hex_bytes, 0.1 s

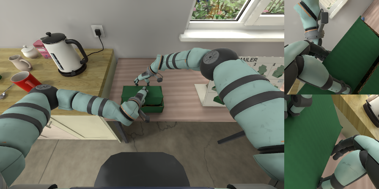R 2 517 456, 0 100 0, -100 0 7, 53, tips 13 7 105, 18 72 106, 4 72 105. L 12 473 329, 16 89 42, -31 45 -84, 61, tips 14 -5 107, 18 -79 107, 3 -78 106. Base. Head 0 48. Camera 1403, 0 80 60, 100 0 0

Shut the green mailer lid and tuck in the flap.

8008008008008008005AE80080080080080080080080080081882480B76E80F8015647F98438048057C98068007ED801800800800800800
